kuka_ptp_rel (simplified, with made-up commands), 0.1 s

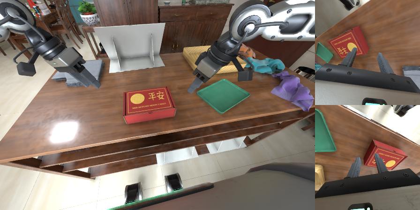R joints 129 64 -123 126 -77 68 22, 383 -212 181, 18 20 -96, -57 82 7, 40. L joints 93 48 -83 95 -73 85 11, 467 163 191, -1 -34 -94, 60 75 -28, 61. Torso joints 392. Base. Head -12 50. Camera 115 -15 440, 63 -13 -77, -20 -98 0

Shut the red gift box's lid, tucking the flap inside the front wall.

END
